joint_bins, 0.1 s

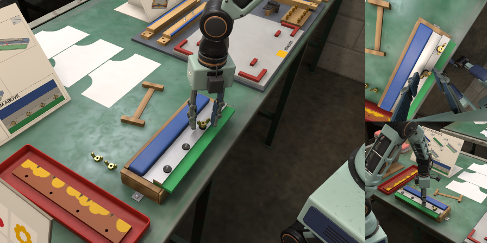R joints 14 30 33 121 -27 36 66, 426 97 915, 0 0 -100, -48 -88 0, 44. Torso joints 386. Base. Camera 12 571 1520, 51 -49 -70, -65 -75 5

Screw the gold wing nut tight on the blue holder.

136 132 138 127 120 133 89 81 128 128 128 128
